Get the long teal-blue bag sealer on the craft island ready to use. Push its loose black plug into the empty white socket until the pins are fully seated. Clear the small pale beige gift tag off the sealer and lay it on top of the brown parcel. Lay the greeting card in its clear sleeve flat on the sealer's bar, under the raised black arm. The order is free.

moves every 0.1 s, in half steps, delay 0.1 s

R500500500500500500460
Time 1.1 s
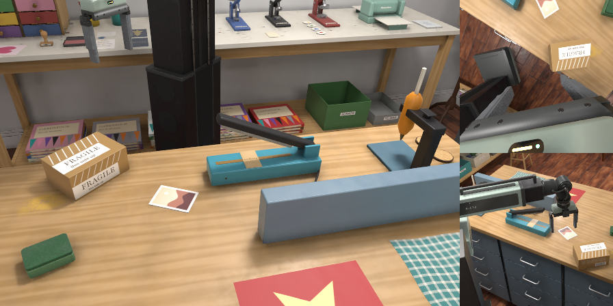C535 R423595498500600501446500416110e437527519

R507500494500502500500
R520500487498506500500
R540500476496510501500
R562500465496516501500
R582500456494520501500
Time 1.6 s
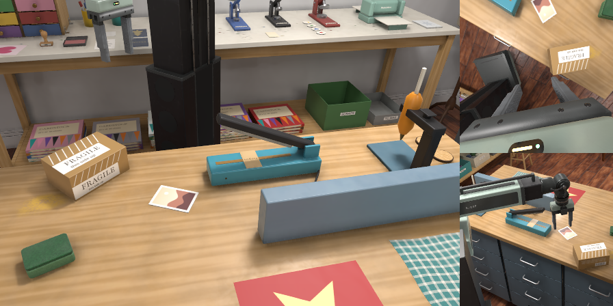C535 R429595495499600499442499419070e441527517

R594500454492524500500
R601498456491524498500
R604498460491524498500
R604498462491526498500
R605498467491526496500
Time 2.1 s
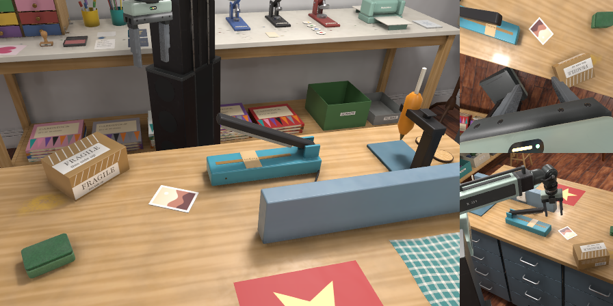C535 R455594483497600493425493434070e463527512

R606498471492524494500
R607498475492524492500
R608498479492524492500
R609496485492524492500
R613496490492524492500
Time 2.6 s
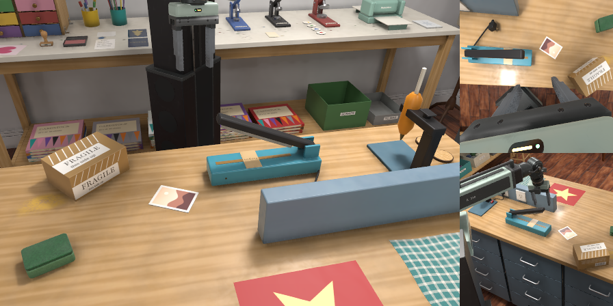C535 R484594476499599486412493454070e485527510

R611496493491524490500
R604496498493524489500
R597496502495522489500
R577496505496516491500
R552498502496510493500
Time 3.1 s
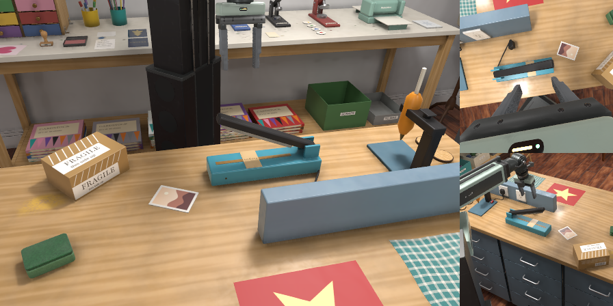C535 R511593475503598479403497474070e507527513

R527498502499506494500
hold
R502500500
hold
hold
R500502500
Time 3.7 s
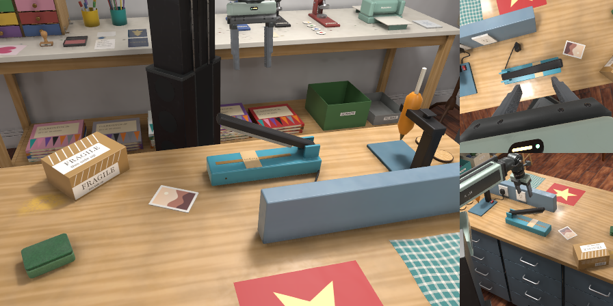C535 R517593475505597478402500478070e512527515

R500510500e498510500
R500520500e498520500
R500528500e498530500
R500538500e500536500
R500546500e500544498
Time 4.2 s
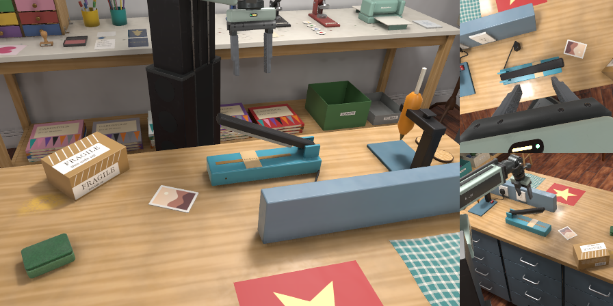C535 R517598475505597478402500478070e512531515

R500554500e501546496
R500558500e501544494
R500558500e501544496
R500556500e500544498
R500558500e500544498
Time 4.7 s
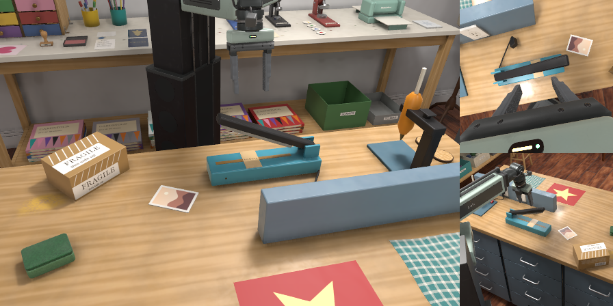C535 R517610475505598479402500478070e512544514

R500556500e500544500
R500556500e500544500
R500556500e500544500
R500556500e500544500
R500556500e500544500
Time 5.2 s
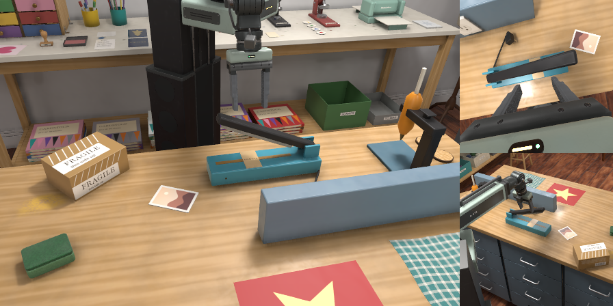C535 R517623475505598479402500478070e512556514

R500556500e500544500
R500558500e500544498
R500556500e500544500
R500556500e500544500
R500556500e500544500
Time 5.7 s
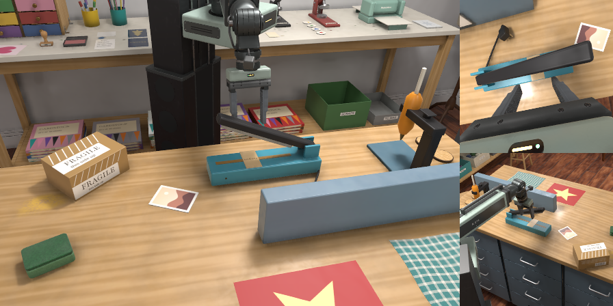C535 R517635475505598479402500478070e512569514

R500558500e500544498
R500556500e500544500
R500556500e500544500
R500554500e500544500
R500548500e499544504
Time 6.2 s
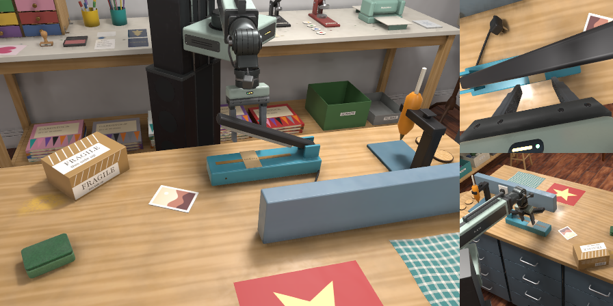C535 R517648475505598479402500478070e512581514

R500538500e497540507
R500524500e499526504
R500510500e500512500
hold
hold
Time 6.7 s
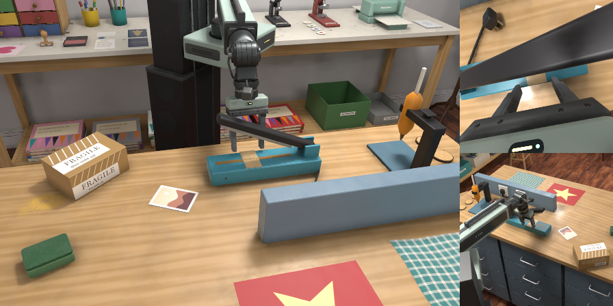C535 R517655475505597478402500478070e512590515

R502498491496500499500
R506494480491500498500
R506492474489500496500
R507492476489500496500
R503496485
R501498496496500501500
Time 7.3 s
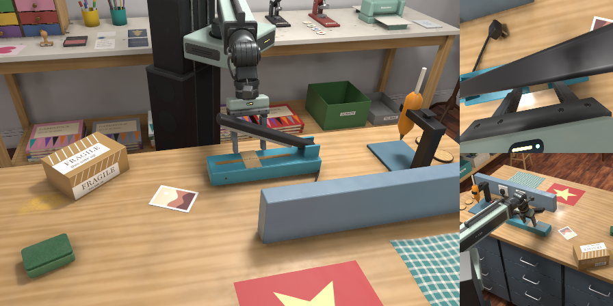C535 R518653470507596471402500478070e512589514

hold
hold
hold
R500502500
R500504500
R500506500
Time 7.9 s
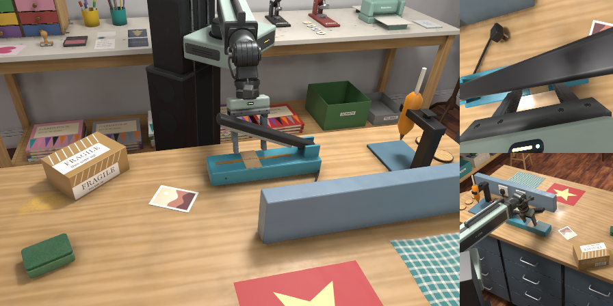C535 R518653470507595470402500478070e512590515

R500506500
R500508500
R500508500
R500506500
R500504500
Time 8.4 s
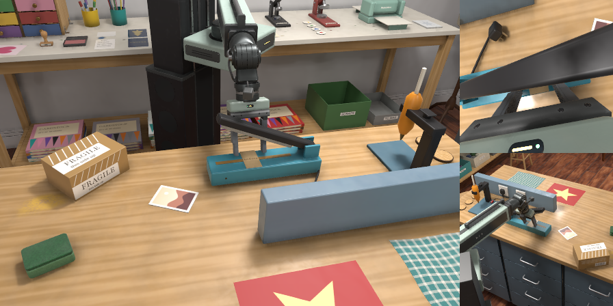C535 R518655470507595470402500478070e512592515

hold
R500500500
hold
hold
hold
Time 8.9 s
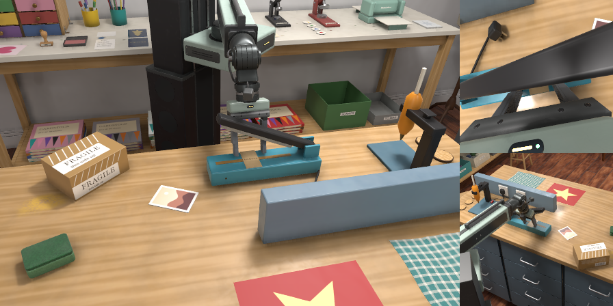C535 R518656470506595470402499478070e512592515

hold
hold
R500502500502500500472
hold
hold
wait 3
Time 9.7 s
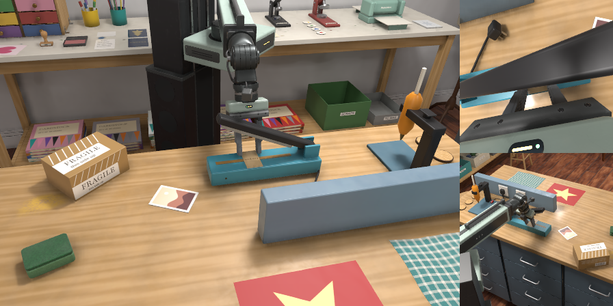C535 R517656470507595471403500478045e512592514

hold
R501502498500500500496
hold
hold
R501496498
R501484498e500482498
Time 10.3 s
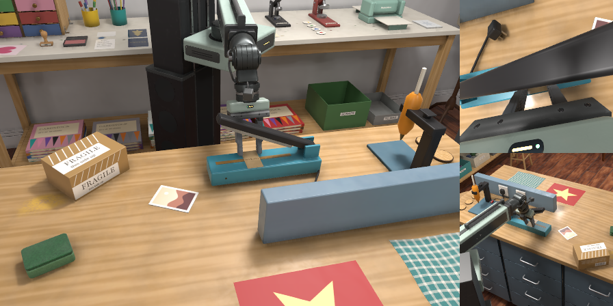C535 R518656470506595470402499478044e512592514

R500466500e500468498
R500456500e500458498
R500460500e500460498
R500476500e500476498
hold
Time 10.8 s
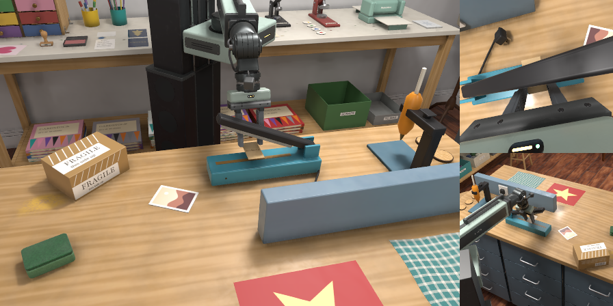C535 R518647470506595471403500478044e512584514

hold
hold
hold
R490500502502502500500
R474500504502506501500
R450502507504512501500
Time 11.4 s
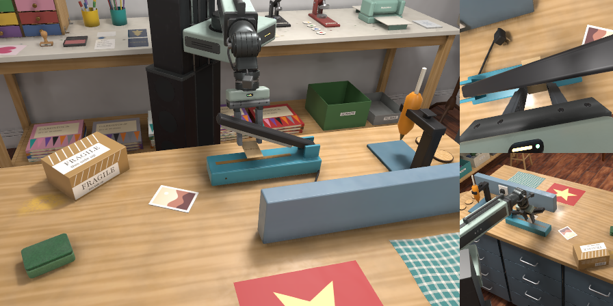C535 R516647470506596471402500479044e511583514

R428504508507516503500
R409504507505520503500
R400502503503524503500
R394500494500524502500
R395498481499524502500
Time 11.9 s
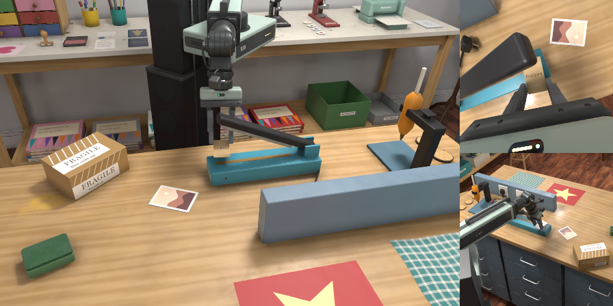C535 R494647472500597474400499496044e498583514

R398496466495522503500
R400494457490522502500
R401494453490520500500
R400494451490520500500
R402492449490520500500
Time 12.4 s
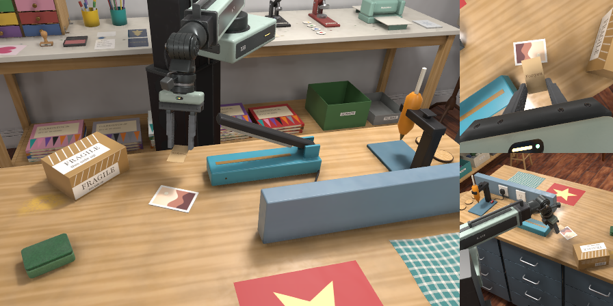C535 R467647462495595469401500516044e479583508

R402490451489520498500
R403490453487518499500
R402488457488516501500
R399490470490516502500
R399494489494518501500
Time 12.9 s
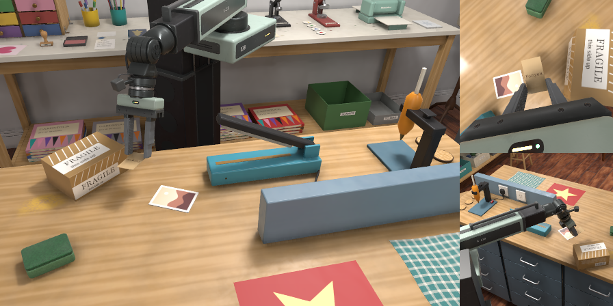C535 R440644450490592461405503532044e458583500

R400500511500518502500
R405504532506518501500
R416508546510516500500
R428510552512514499500
R441510548512514499500
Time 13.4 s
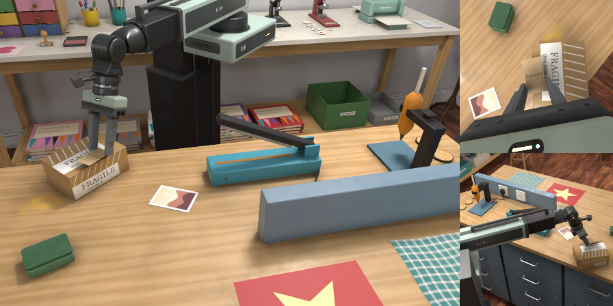C535 R416645457485593466411502546044e440583500

R454508541510512498500
R470504531508508498500
R484502518506504501500
R492502508
hold
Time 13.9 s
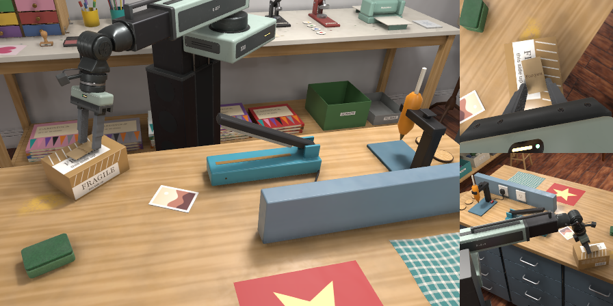C535 R407647465483595475415499553044e431583503

R500500500
hold
hold
R500500500
R500504500
R500506500
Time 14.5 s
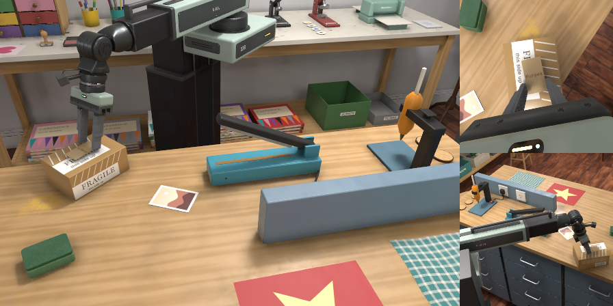C535 R406647465483595475415499553044e431583503

R500506500
R500504500
hold
hold
hold
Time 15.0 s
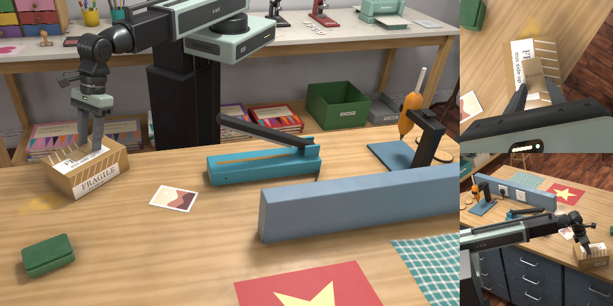C535 R406648465483595475415499553044e431584503

hold
hold
hold
hold
R500500500500500500526
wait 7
R500496500
R500484500e502484500
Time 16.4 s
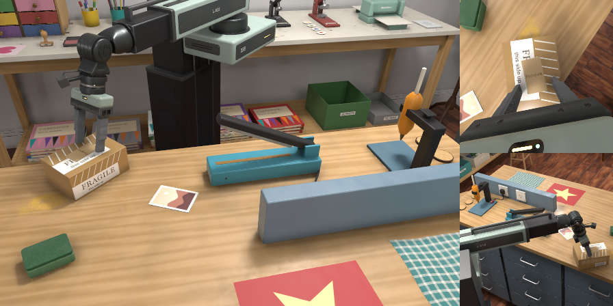C535 R406648466484595475415499553070e431584503

R500472500e500472500
R500470500e500470500
R500480500e500480500
hold
hold
